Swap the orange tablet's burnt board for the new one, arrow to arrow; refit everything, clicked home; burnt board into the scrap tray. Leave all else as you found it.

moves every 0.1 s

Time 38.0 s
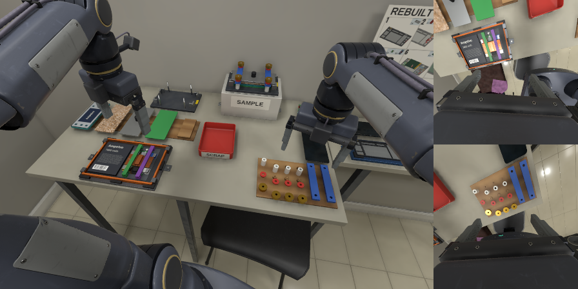C546 R557600334500600500587500451110e556537256 L448583346500600500587500451110e440535269 E528547

R500499499 L500499498
R500497499 L500497498
R500492498e500492500 L500492499e500492500
R501484498e500484499 L501484499e500484500
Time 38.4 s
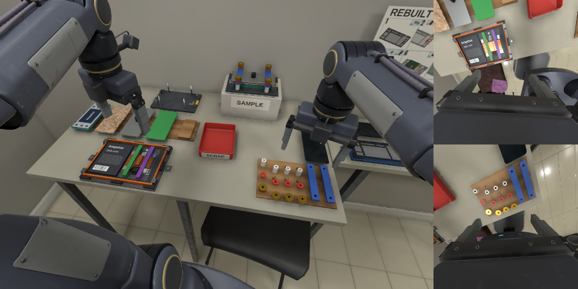C546 R557599334500600499587500451110e556538256 L448583346500600500587500451110e440536269 E528547

R501477499e500478500 L501477498e500478500
R500472499e500478500 L500472498e500478500
R500473498e500478500 L500472498e500478501
R500475498e500478499 L500475499e500478500
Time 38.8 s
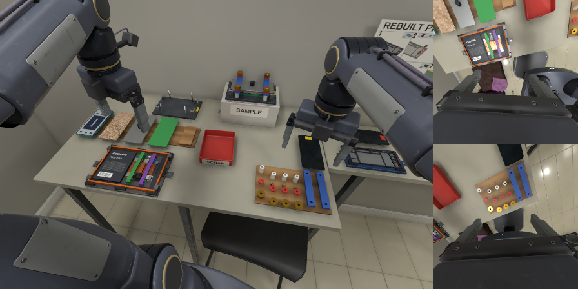C546 R557598334500600500587500451110e556538256 L448581346500600500587500451110e440536269 E528547

R500479498e500479500 L501479499e500479500
R500479499e500479500 L501479499e500479500
R501478499e500478500 L500477498e500478500
R501479498e500478500 L500478498e500478499
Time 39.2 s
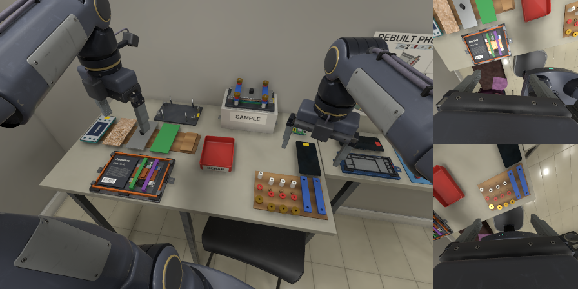C546 R557598334500600500587500451110e556538256 L448581346500600500587500451110e440536269 E528547

R500477498e500477500 L500477498e500478499
R500478498e500478500 L501478498e500478500
R500482499e500479500 L500482499e500479499
R501489499e500483500 L500489499e500483499
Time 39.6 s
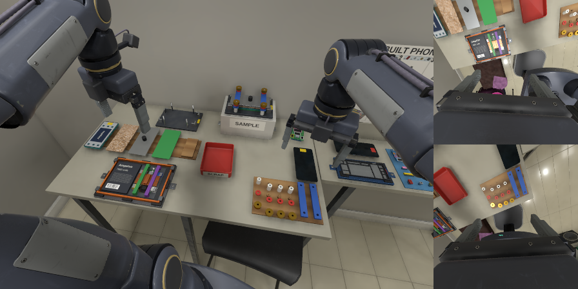C546 R557599334500600500587500451110e556538256 L448582346500600500587500451110e440536269 E528547

L500496498
hold
hold
hold
hold
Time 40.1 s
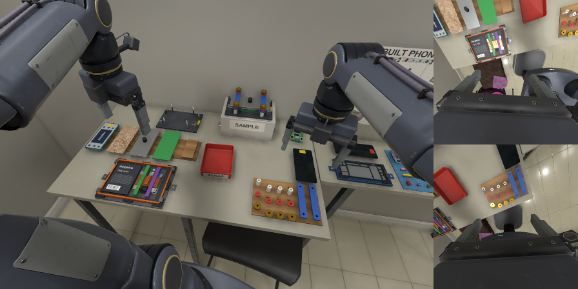C546 R557600334500600499587500451110e556537256 L448583346500600500587500451110e440535269 E528547

R500499498 B500500502
B500500508
B501501516
B501502525
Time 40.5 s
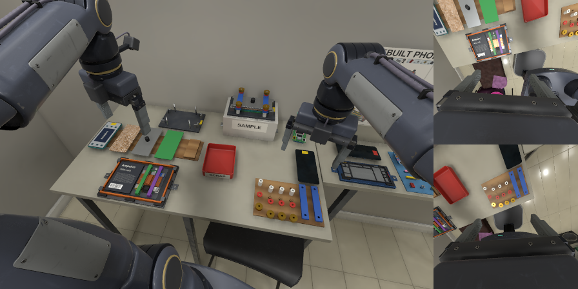C546 R557600334500600500587500451110e556537256 L448583346500600500587500451110e440535269 E528547

B502503534
B502503542
B502503551
B502503558
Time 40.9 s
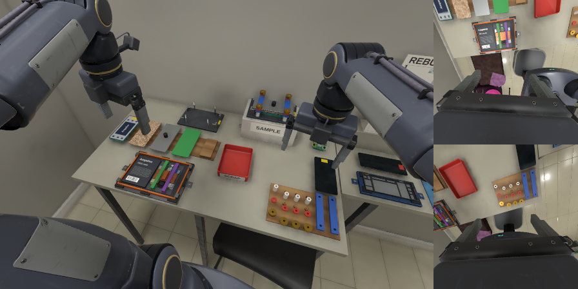C546 R557600334500600499587500451110e556537256 L448583346500600500587500451110e440535269 E528547

B502504565
B503505569
B503505574
B503505579
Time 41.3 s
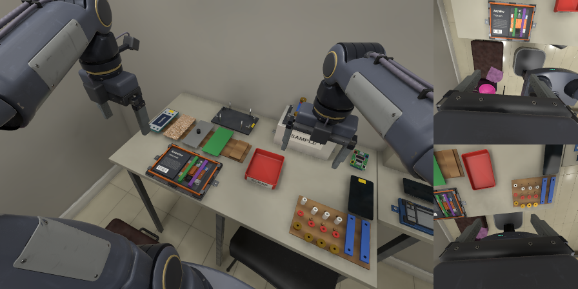C546 R557600334500600500587500451110e556537256 L448583346500600500587500451110e440535269 E528547

B503505583
B504506587
B504506586
B503506588
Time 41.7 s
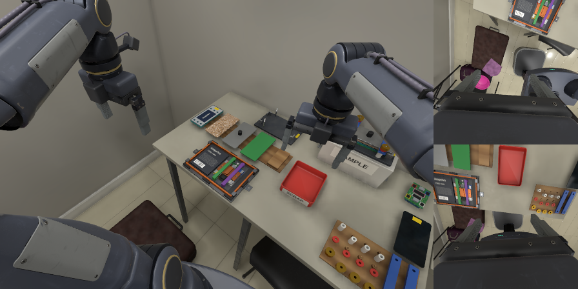C546 R557600334500600500587500451110e556537256 L448583346500600500587500451110e440535269 E528547

B503506586
B503506586
B503505583
B503505580
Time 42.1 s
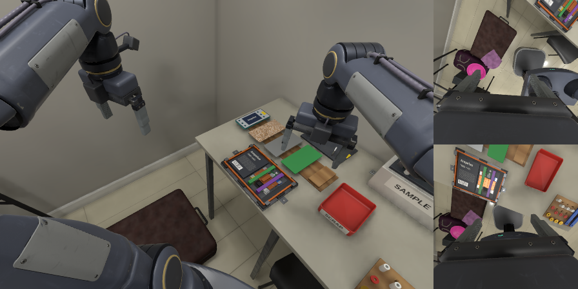C546 R557600334500600499587499451110e556537256 L448583346500600500587500451110e440535269 E528547

B503505576
B503505572
B503504568
B503504561
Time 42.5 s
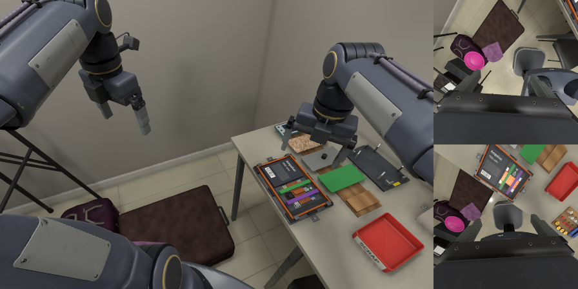C546 R557600334500600499587499451110e556537256 L448583346500600500587500451110e440535269 E528547

B502503554
B502503546
B501502538
B501502529
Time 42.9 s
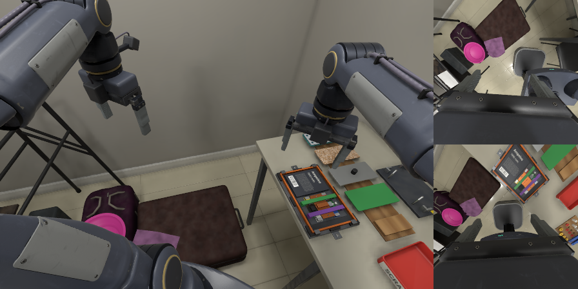C546 R557600334500600500587499451110e556537256 L448583346500600500587500451110e440535269 E528547

B501501519
B501501510
hold
hold
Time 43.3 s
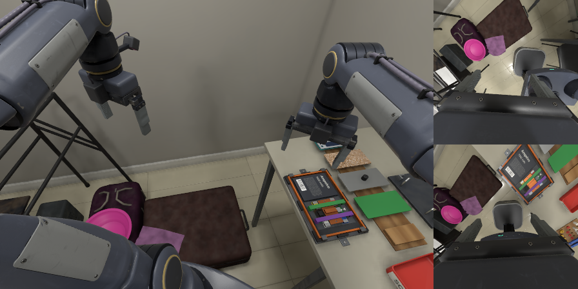C546 R557600334500600499587499451110e556537256 L448583346500600500587500451110e440535269 E528547

hold
E493501
E472504
E440508
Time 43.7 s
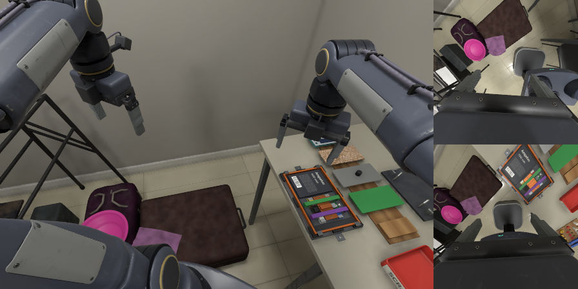C547 R552600337500600500590500456110e554536259 L442583343500600500590500456110e438535266 E525547

E406513
E376517
E356520
E349521
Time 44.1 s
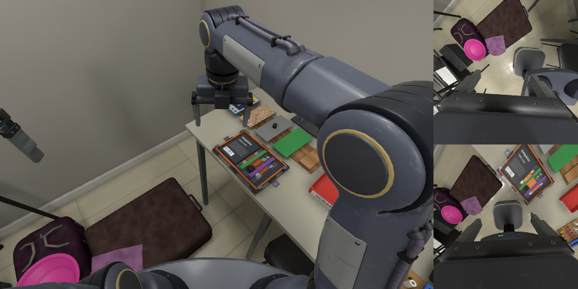C550 R505599350500600500600500496110e538535279 L401582311500600500600500496110e429534239 E502550

E354521
E374518
E404514
E441508
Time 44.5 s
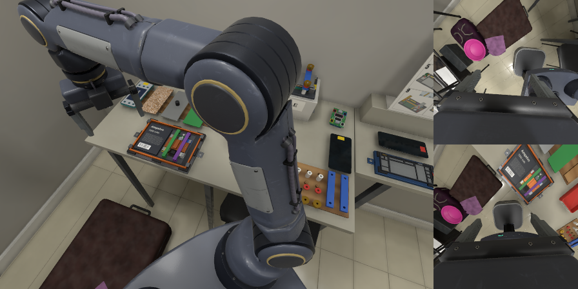C554 R441597335501600500587500549110e507534294 L374580249500600500587500549110e436533202 E470555

hold
hold
hold
hold
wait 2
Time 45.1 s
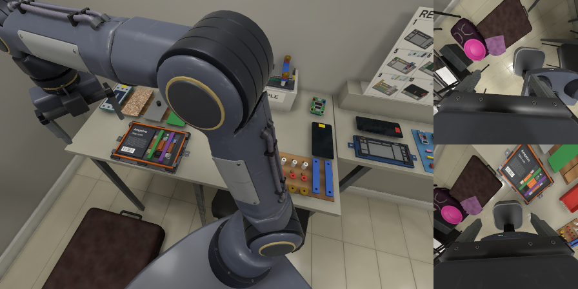C555 R431597329501600500581500558110e501534294 L373580236500600500581500558110e439532195 E464556

R507501512500507500500
R512503526500515500500
R517505540500523500500
R520505546500527501500
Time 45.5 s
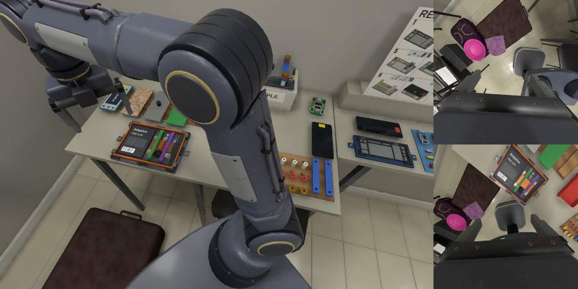C555 R435598338501600500591499542110e501534297 L373580236500600500581500558110e439532195 E464556

R521506549500528501500
R522506550500529500500
R522506551500529500500
R521505548501528500500
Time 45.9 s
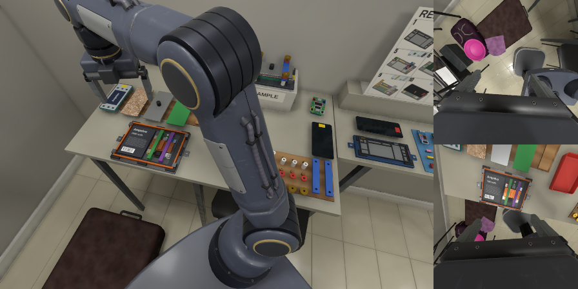C555 R443601359500600499600500502110e499537304 L373580236500600500581500558110e439532195 E464556

R518505541501524500500
R514504531501518500500
R508502518500510500500
R503500506
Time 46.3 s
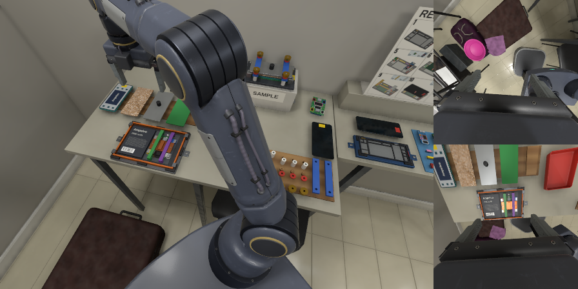C555 R449603372500600500597500475110e496540310 L373580236500600500581500558110e439532195 E464556

hold
R501499498501500500500
hold
hold
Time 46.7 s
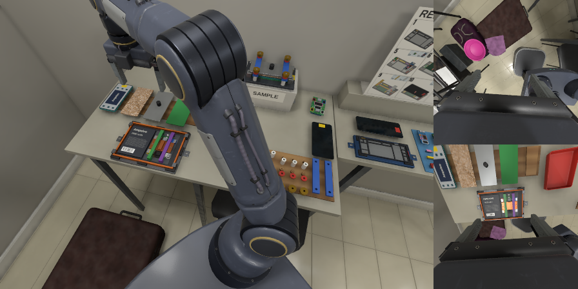C555 R449603372500600500597500475110e496540310 L373580236500600500581500558110e439532195 E464556

hold
hold
hold
R502499499
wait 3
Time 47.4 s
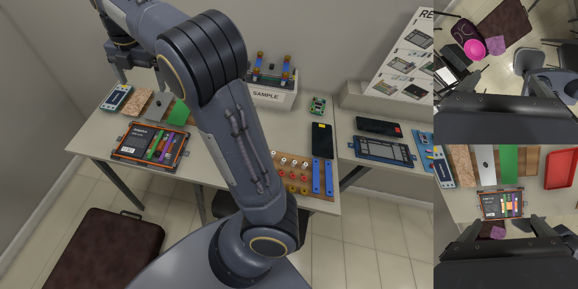C555 R449603372500600500597500475110e496540310 L373580236500600500581500558110e439532195 E464556

R501514499500500501460
R500530499500500501460
R500545499499500500460
R500550499e487507503
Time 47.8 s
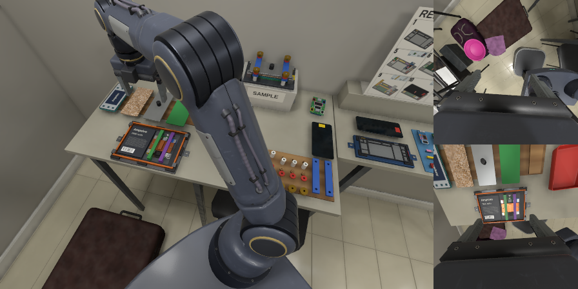C555 R449616372500600500597500475097e495541310 L373580236500600500581500558110e439532195 E464556

R501554499500500500460
R501554498501500500460
R500553498500501500460
R500553498500501500460
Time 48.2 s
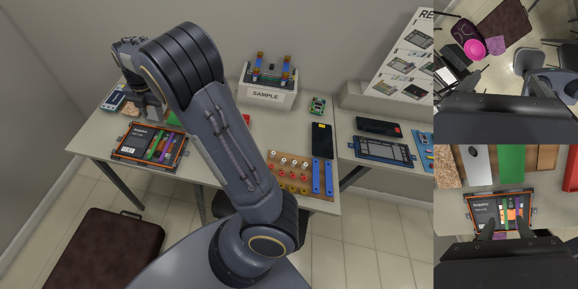C555 R448636372500600500597500474047e489545313 L373580236500600500581500558110e439532195 E464556

R500552499500500501473
R500550499
R500540499
R500530498
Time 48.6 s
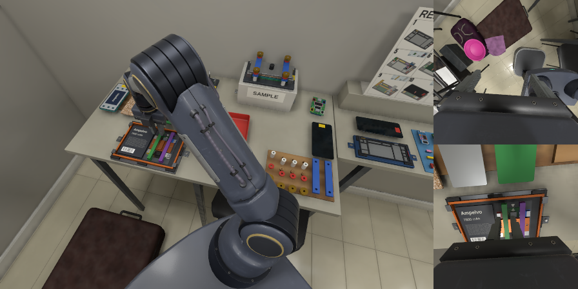C555 R448658371500600500597500475020e483552318 L373580236500600500581500558110e439532195 E464556

R501514499
hold
R501499500
hold
R501500500
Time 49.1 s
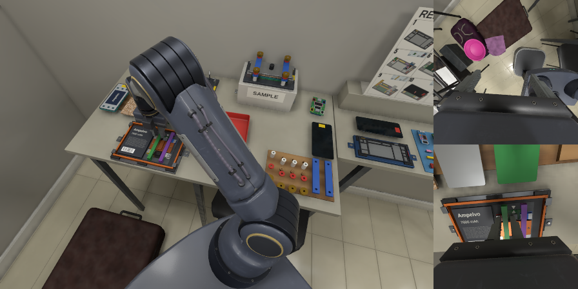C555 R448660371500600500597500475020e482553319 L373580236500600500581500558110e439532195 E464556

R501502499
R500505499
R500506500
R500505500
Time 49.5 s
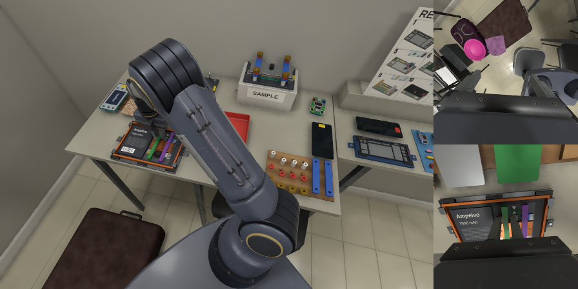C555 R448662371500600500597500475020e482554320 L373580236500600500581500558110e439532195 E464556

R501503500
R501501499500500500480
hold
hold
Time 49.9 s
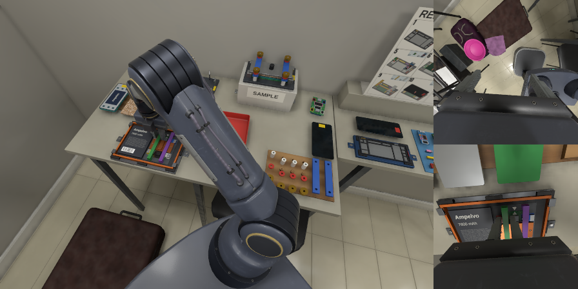C555 R448663371500600500597500475013e481555320 L373580236500600500581500558110e439532195 E464556

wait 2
R501497500
R501494500
R501490500
R501487500
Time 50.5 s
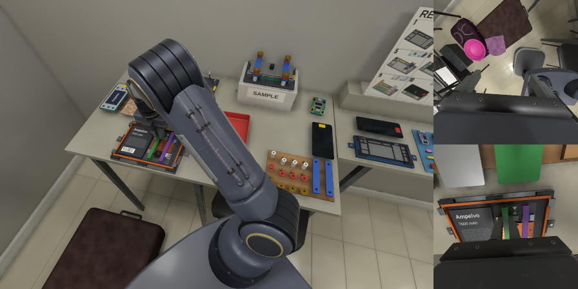C555 R448661371500600500597500475012e482554319 L373580236500600500581500558110e439532195 E464556

R502489499
R503492499
R510492496500496500500
R519493492500489500500
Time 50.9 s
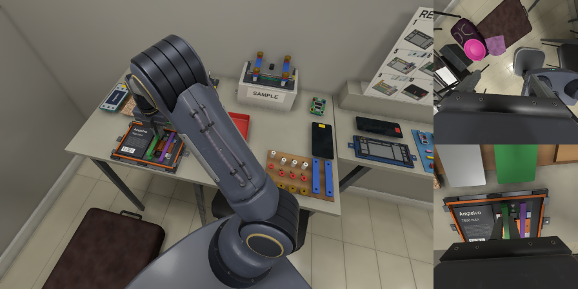C555 R448658371500600500597500475012e484552318 L373580236500600500581500558110e439532195 E464556

R528494488500478500500
R533497486500470500500
R538499484500465500500
R543500482500463500500
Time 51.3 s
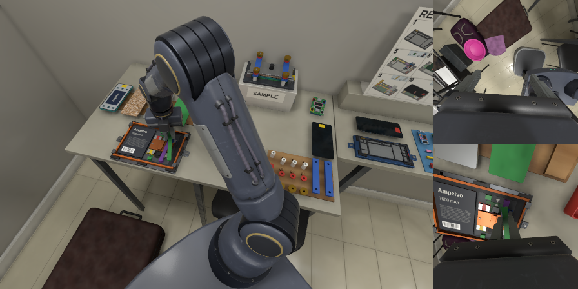C555 R462656365500600500599500514012e495545318 L373580236500600500581500558110e439532195 E464556

R545499482500463500500
R545499482500463500500
R544499482500463500500
R545500481500463499500
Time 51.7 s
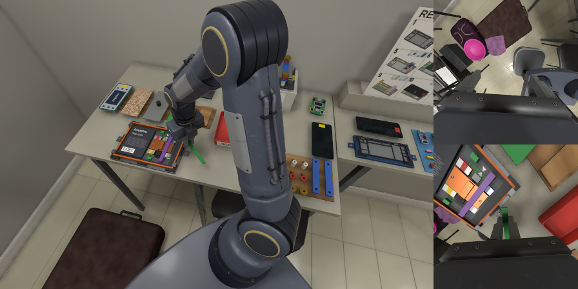C555 R479656358499600500578501562012e512538317 L373580236500600500581500558110e439532195 E464556

R545500481500463499500
R543500482500464500500
R535504485500468500500
R528509488500474500500
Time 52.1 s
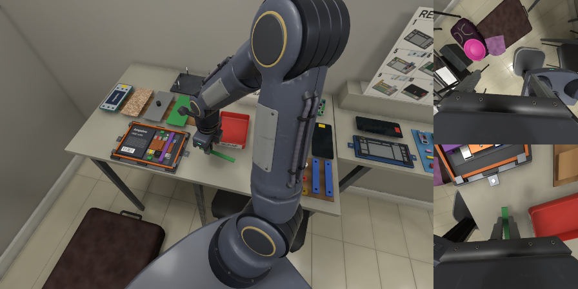C555 R496657350500600500539500592012e527536315 L373580236500600500581500558110e439532195 E464556

R518518493500485500500
R511525496500494500500
R505524498500499499500
R502515499
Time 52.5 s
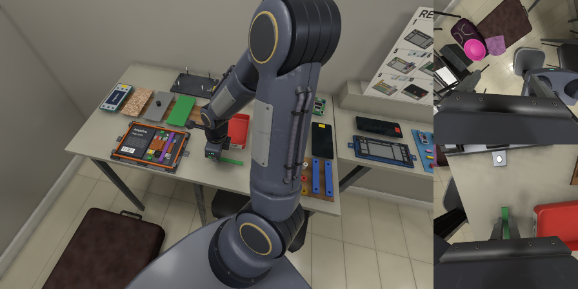C555 R501666348500600499525501597012e525538320 L373580236500600500581500558110e439532195 E464556

R501508499
R501505499
R500503499
hold
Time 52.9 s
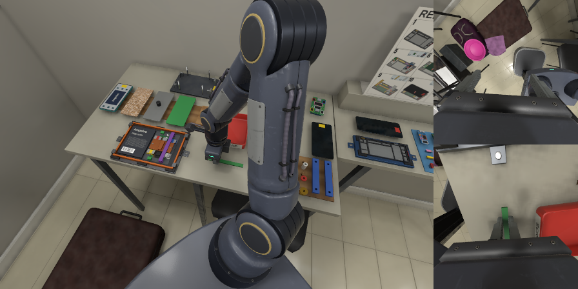C555 R501668348500600500526500597012e523539322 L373580236500600500581500558110e439532195 E464556

hold
R500500500500500501510
R501500500500500501508
hold
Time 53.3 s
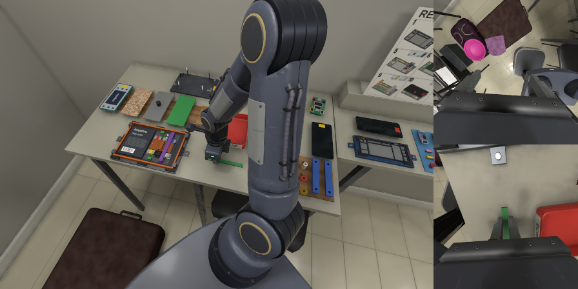C555 R501668348500600499526501597012e523539322 L373580236500600500581500558110e439532195 E464556

hold
hold
hold
R500498499
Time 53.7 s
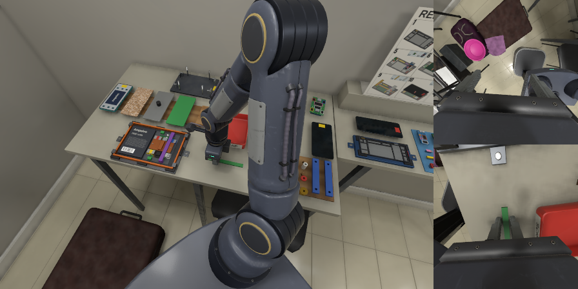C555 R501668348500600500526501597020e523539322 L373580236500600500581500558110e439532195 E464556

R500496499
R501493499
R501491500
R499485501
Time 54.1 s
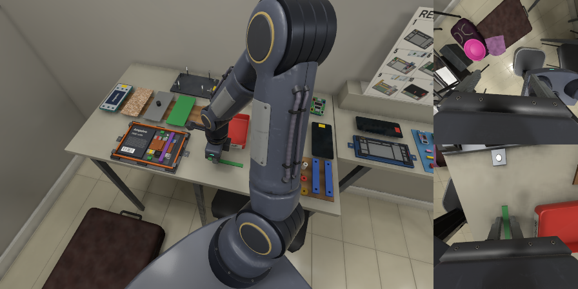C555 R501665348500600500526501597020e525538320 L373580236500600500581500558110e439532195 E464556

R494476502e508491482
R489475504500506500500e504492483
R484482507500518500500
R479491510500529499500
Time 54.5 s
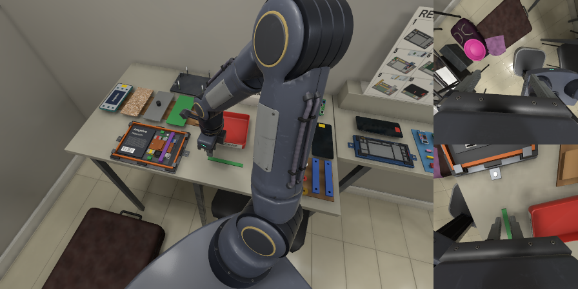C555 R496657351500600500541500591020e526535315 L373580236500600500581500558110e439532195 E464556

R471497513500535500500
R467499515500537500500
R465500515500538500500
R465500515500538500500
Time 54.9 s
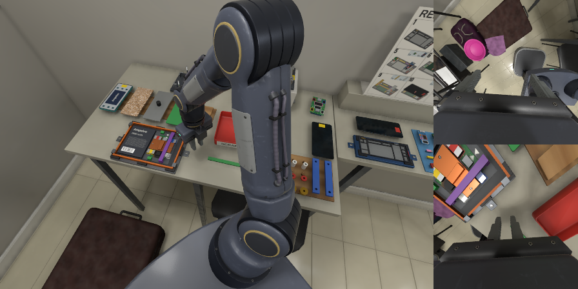C555 R482657357500600500582500558020e514538316 L373580236500600500581500558110e439532195 E464556

R465500515500538500500
R465499516500537501500
R464499516500538501500
R469500514500538500500
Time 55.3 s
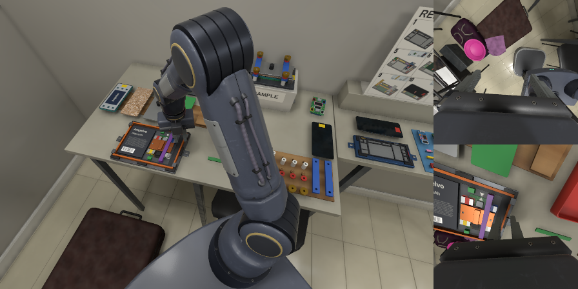C555 R468657364500600499600500508020e499542317 L373580236500600500581500558110e439532195 E464556

R475500511500538500500
R480503509501530500500
R483507508501515501500
R489509506
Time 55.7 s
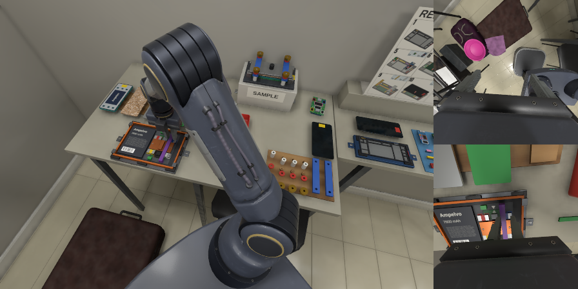C555 R459659368500600500597500474020e489547317 L373580236500600500581500558110e439532195 E464556

R496505503
hold
R500499499500500500500
hold
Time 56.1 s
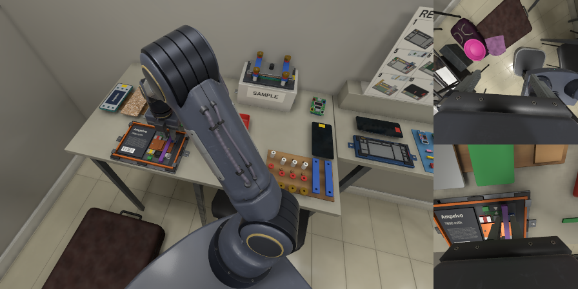C555 R458660368500600500597500474020e488549318 L373580236500600500581500558110e439532195 E464556

hold
R501503500
R501506500
R501506499
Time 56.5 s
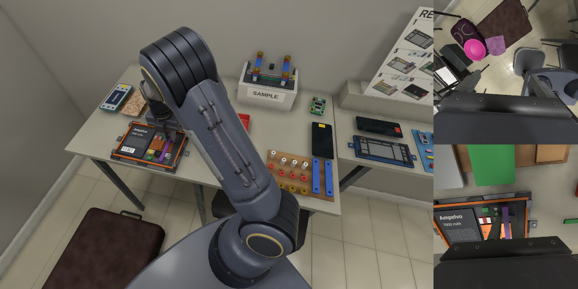C555 R458661368500600500597500474020e487549318 L373580236500600500581500558110e439532195 E464556

R501505499
hold
R501502500
hold
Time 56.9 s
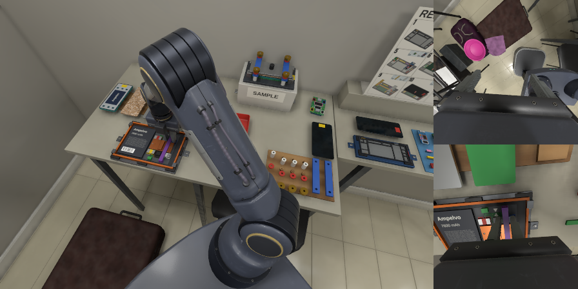C555 R458663368500600500597500474020e487550319 L373580236500600500581500558110e439532195 E464556

R501500500500499500480
hold
R501499499500500500500
hold
hold
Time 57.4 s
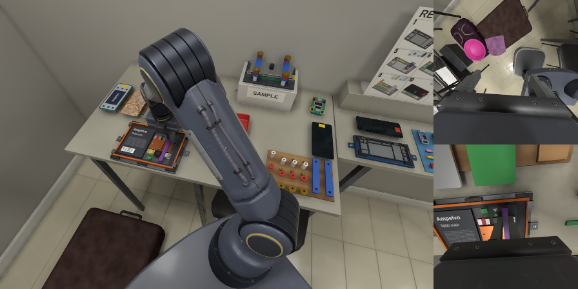C555 R458663368500600500597500475012e487550319 L373580236500600500581500558110e439532195 E464556

hold
R501498499
R501495499
R501492500
R501489500
R501486500
R501490499
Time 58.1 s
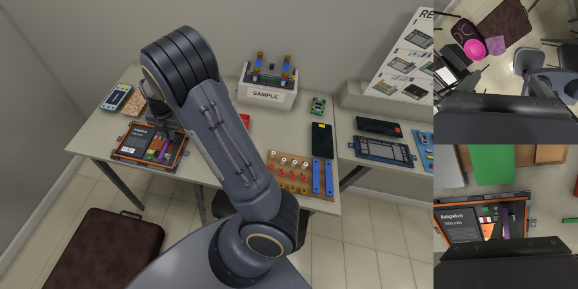C555 R458660368500600500597500475012e488548318 L373580236500600500581500558110e439532195 E464556

R508492498
R521492494
R537494490
R548496487
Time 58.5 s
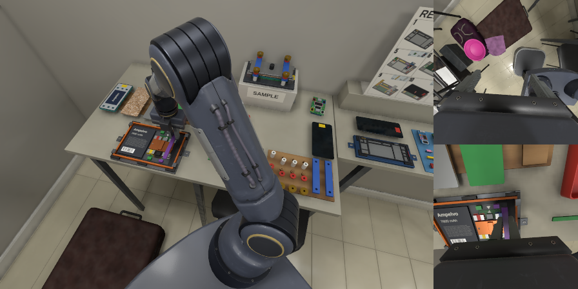C555 R463656367500600500597500475012e494544316 L373580236500600500581500558110e439532195 E464556

R553499486
R554500486
R555500486
R554499486
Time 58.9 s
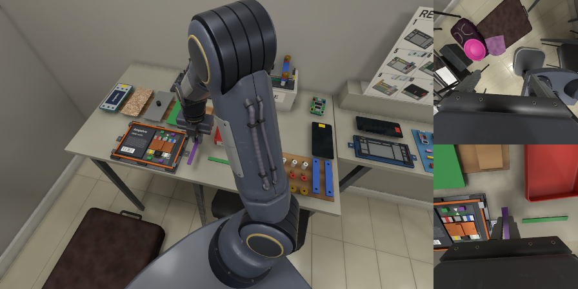C555 R487656360500600500597500475012e507538314 L373580236500600500581500558110e439532195 E464556

R554499485
R554499485e532491491
R555500485
R553500486
